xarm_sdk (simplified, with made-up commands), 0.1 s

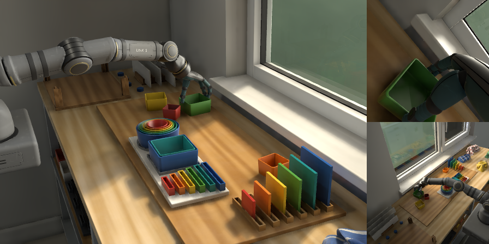R 729 99 60, 2 0 -100, 100 9 2, 81, tips 13 -12 102, 18 85 106, 3 85 105. Base. Camera 114 -1362 651, 33 86 -39, 92 -38 -4
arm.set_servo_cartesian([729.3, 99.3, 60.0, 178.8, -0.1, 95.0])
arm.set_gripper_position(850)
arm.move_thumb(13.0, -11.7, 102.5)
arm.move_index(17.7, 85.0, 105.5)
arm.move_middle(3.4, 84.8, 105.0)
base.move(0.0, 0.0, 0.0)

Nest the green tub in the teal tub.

arm.set_servo_cartesian([729.0, 99.1, 60.7, 178.9, -0.1, 95.0])
arm.set_gripper_position(717)
arm.move_thumb(13.0, 2.9, 106.0)
arm.move_index(17.8, 79.7, 107.1)
arm.move_middle(3.4, 78.8, 105.6)
base.move(0.0, 0.1, 0.0)
